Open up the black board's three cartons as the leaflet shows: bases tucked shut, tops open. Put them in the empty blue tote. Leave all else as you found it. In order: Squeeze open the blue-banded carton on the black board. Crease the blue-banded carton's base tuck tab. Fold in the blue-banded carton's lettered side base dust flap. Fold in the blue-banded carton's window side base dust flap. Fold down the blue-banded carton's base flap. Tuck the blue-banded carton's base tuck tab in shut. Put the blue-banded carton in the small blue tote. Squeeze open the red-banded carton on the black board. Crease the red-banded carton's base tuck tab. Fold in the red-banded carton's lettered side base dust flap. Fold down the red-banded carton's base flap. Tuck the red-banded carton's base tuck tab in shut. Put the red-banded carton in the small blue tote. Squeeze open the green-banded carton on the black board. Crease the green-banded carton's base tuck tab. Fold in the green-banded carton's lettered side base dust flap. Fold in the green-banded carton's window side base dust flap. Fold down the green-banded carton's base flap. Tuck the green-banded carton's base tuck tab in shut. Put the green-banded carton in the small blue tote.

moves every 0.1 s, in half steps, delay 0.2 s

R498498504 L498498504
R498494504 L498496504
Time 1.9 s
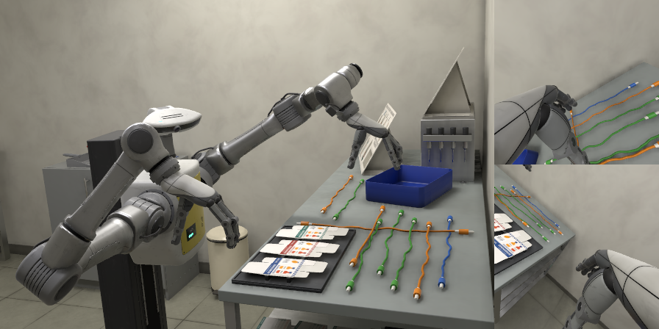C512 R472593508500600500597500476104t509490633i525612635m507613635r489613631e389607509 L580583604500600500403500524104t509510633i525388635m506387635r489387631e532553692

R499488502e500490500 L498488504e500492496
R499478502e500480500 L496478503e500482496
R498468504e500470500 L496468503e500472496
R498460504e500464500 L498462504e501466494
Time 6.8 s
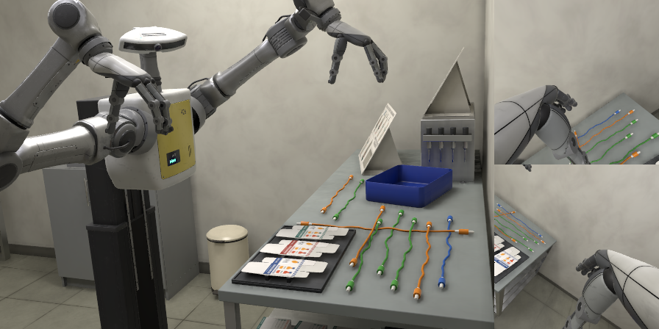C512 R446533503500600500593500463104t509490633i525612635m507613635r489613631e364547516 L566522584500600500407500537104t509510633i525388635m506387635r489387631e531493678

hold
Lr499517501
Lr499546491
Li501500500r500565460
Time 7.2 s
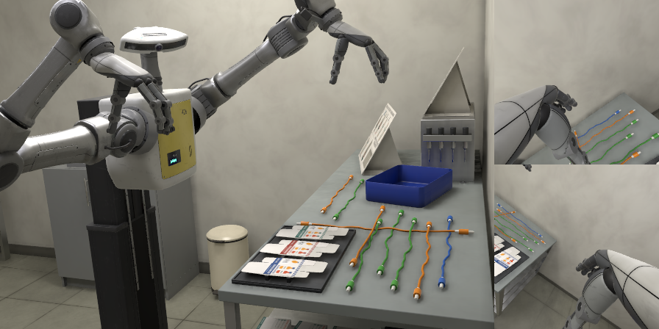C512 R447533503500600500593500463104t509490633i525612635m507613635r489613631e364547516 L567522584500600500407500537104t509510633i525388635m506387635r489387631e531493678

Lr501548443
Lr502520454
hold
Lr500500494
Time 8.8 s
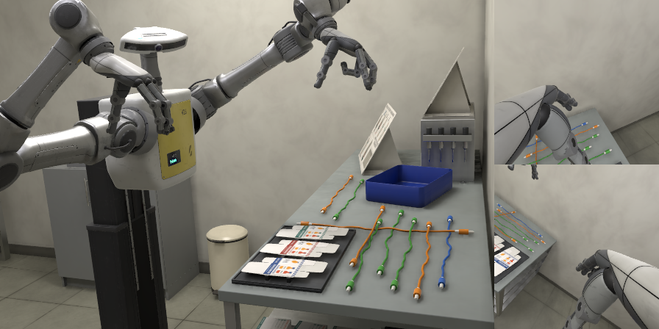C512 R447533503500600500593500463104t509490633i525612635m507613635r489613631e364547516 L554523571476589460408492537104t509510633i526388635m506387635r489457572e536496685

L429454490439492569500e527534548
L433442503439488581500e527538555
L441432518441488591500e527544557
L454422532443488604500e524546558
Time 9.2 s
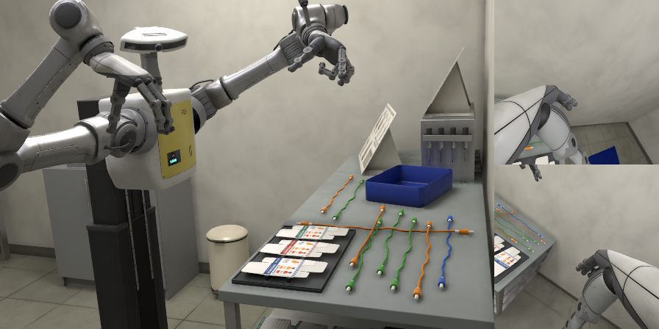C512 R447533503500600500593500463104t509490633i525612635m507613635r489613631e364547516 L538513564449546427414468540104t509510633i526388635m506387635r489457572e541501695

L468414540445488618500e520548551
L489414537450490630500e520550535
L518426534457490638500
L549450531464488642500
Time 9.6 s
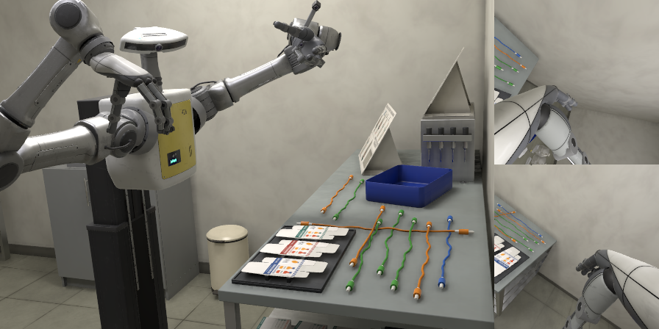C512 R447533503500600500593500463104t509490633i525612635m507613635r489613631e364547516 L530493570452469418452431554104t509510633i526388635m506387635r489457572e545508708

L567470524471488641500e514550503
L561478509479490631500e509534487
L547488493487494624500e505520469
L533508484494494619500e503514463
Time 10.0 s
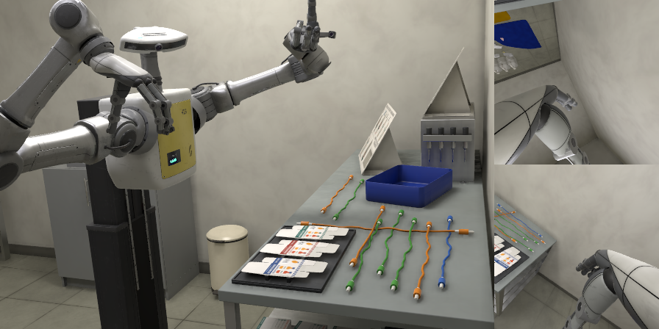C512 R447533503500600500593500463104t509490633i525612635m507613635r489613631e364547516 L543481575518431430523433571104t509510633i526388635m506387635r489457572e547516712

L523534478500494615500e502510462
L512558477507492612500e500508462
L499576481512492610500e499506463
L479590484518492604500e498504465
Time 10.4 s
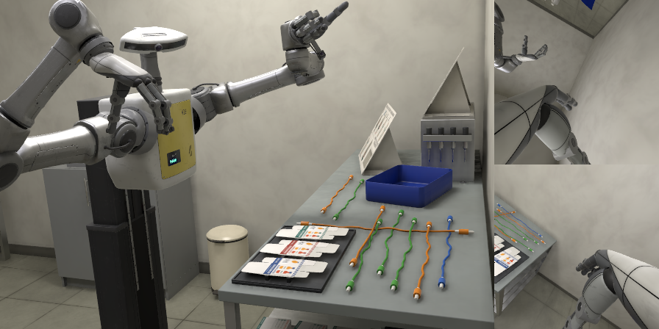C512 R446533503500600500593500463104t509490633i525612635m507613635r489613631e364547516 L553487571568469433562476575104t509510633i526388635m506387635r489457572e548519706

L463596489524490596500e497502467
L446600496529490590500e495500466
L430598504533490583500e494496468
L423592514537490576500e495498470
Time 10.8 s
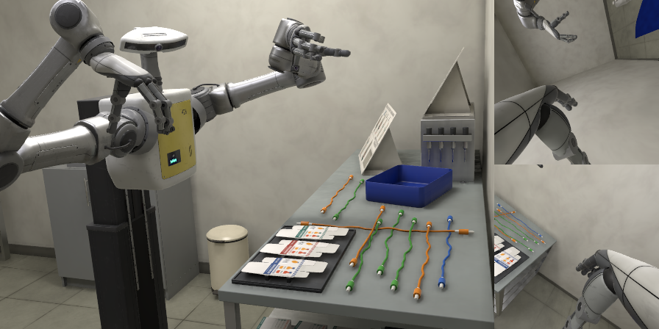C512 R447533503500600500593500463104t509490633i525612635m507613635r489613631e364547516 L548510567571535439560514579104t509510633i526388635m506387635r489457572e548520699

L418586522539492568500e495500470
L416576530539494559500e495500475
L416566535538494552500e494496477
L421554538538494545500e494498477
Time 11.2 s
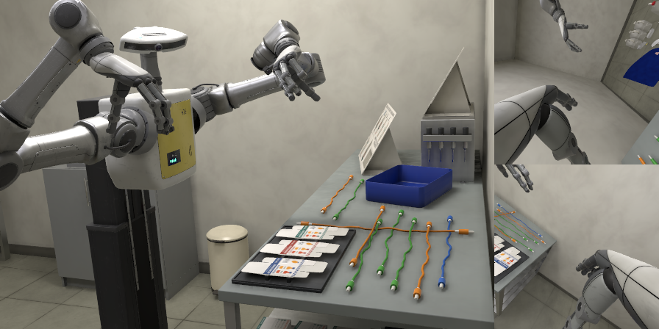C512 R447533503500600500593500463104t509490633i525612635m507613635r489613631e364546516 L530532571542581459544520587104t509510633i526388635m506387635r489457572e547521694

L428542539535496537500e496502478
L435534538532498530500
L446526535527498526500
L456518531522498518500
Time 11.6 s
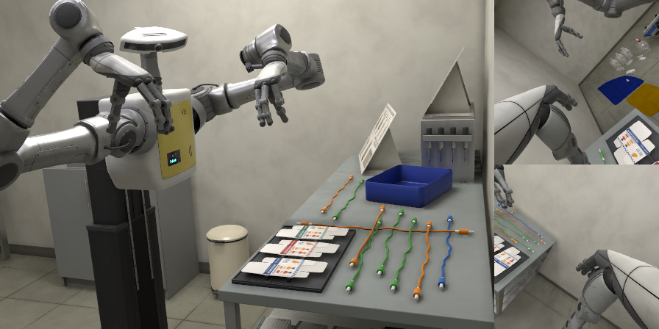C512 R447533503500600500593500463104t509490633i525612635m507613635r489613631e364546516 L512545579515598485536509593104t509510633i526388635m506387635r489457572e546521690

L466512525518500514500
L477508517512500511500
L486502509506500505500
hold
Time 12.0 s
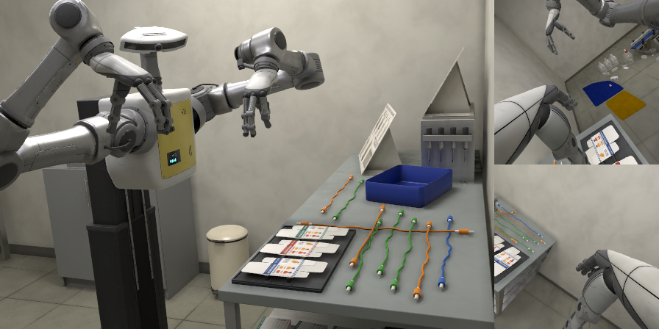C512 R447533503500600500593500463104t509490633i525612635m507613635r489613631e364546516 L503549586502600500535499594104t509510633i526388635m506387635r489457572e546520688

L498498504
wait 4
L497498505
L497496505
hold
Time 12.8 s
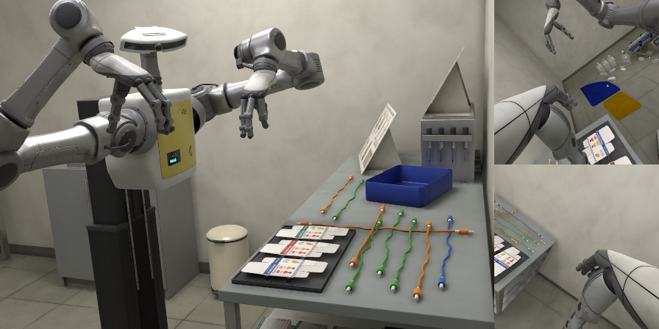C512 R447533503500600500593500463104t509490633i525612635m507613635r489613631e364546516 L502549586501600502535498594104t509510633i526388635m506387635r489457572e546520687

hold
hold
R501498503
R506498501496498498500
R515498497493496496500
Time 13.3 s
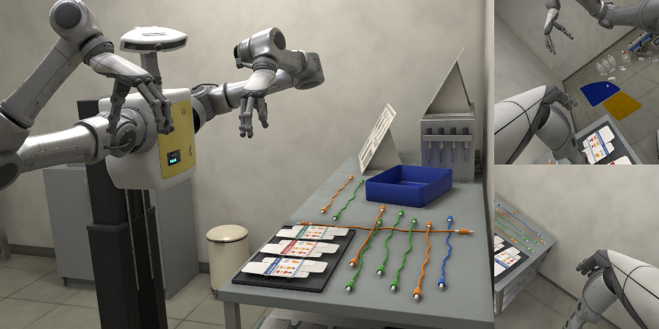C512 R447533503500600500593500463104t509490633i525612635m507613635r489613631e364546516 L502549586501600502535498594104t509510633i526388635m506387635r489457572e546520687

R527498492491492495500
R541498486485490494500e514492494
R552498482481488492500e518496491
R561496478476484490500e518496491 L500498504
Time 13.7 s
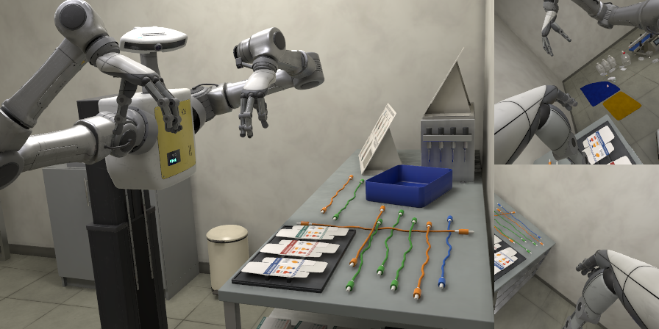C512 R452533501502600495595496468104t509490633i525612635m507613635r489613631e365546516 L501549586501600502535498594104t509510633i526388635m506387635r489457572e546520687

R568494475470482489500e521496491
R575496474464480490500e526496489
R582492473458476489500e528488490
R586490473451472490500e525488491
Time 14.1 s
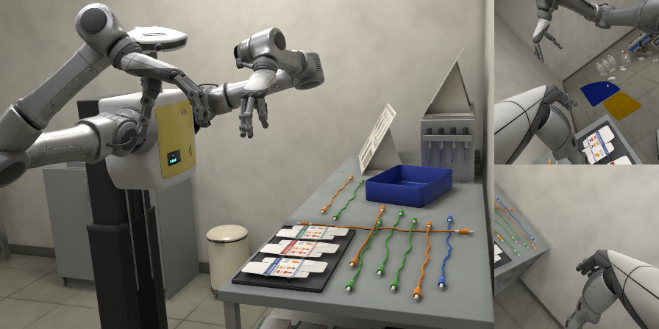C512 R466532494510597477597485481104t509490633i525612635m507613635r489613631e369544514 L502549587501600502535498594104t509510633i526388635m506387635r489457572e546520687

R590488475442468490500e527486492
R593486479438466490500e524488492
R592482485432464491500e524488492
R591480494427460493500e524488492
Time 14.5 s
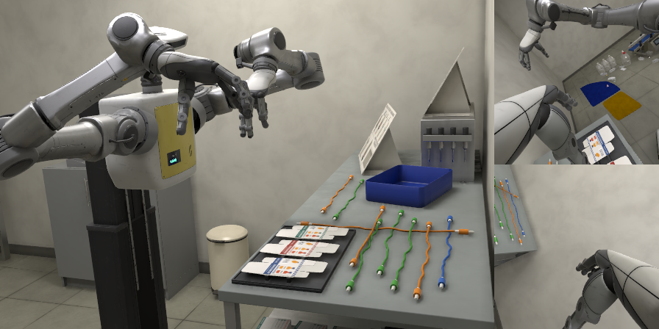C512 R486530487524581447597478510104t509490633i525612635m507613635r489613631e375540512 L502549587501600502535498594104t509510633i526388635m506387635r489457572e546520687

R588482505421458495500e523486494
R584486517418454497500e520480497
R578484528413452497500e520482497
R572476535411450494500e521492495
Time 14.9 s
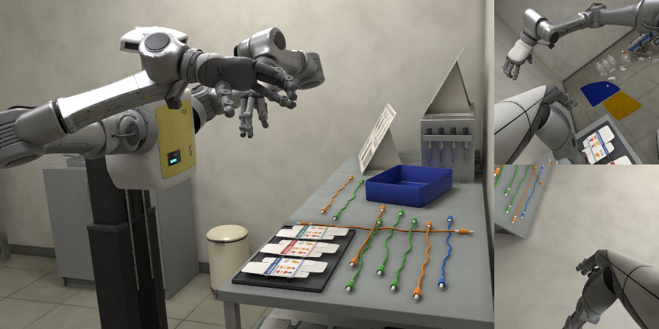C512 R507525484545543422588492547104t509490633i525612635m506613635r489613631e380535511 L502549587501600502535498594104t509510633i526388635m506387635r489457572e546520687

R565462543410446487500e519498494
R556446548412446479500e527506492
R545436551415446473500
R536438560418446471500e541522486
